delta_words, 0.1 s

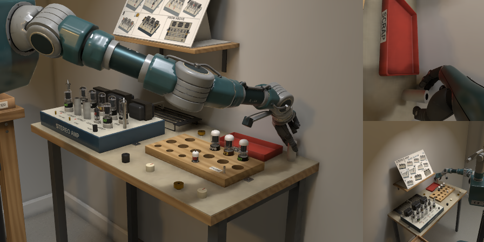R 344 509 1344, 50 86 2, -5 1 100, 41, tips 15 19 124, 23 75 125, 6 75 125, -10 40 66, -22 39 59. Base. Camera 1361, 0 31 95, 100 -1 0

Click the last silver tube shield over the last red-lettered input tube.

R right 0 close 7t500504500i501496500m500495500r500500500l501500500 B500500500
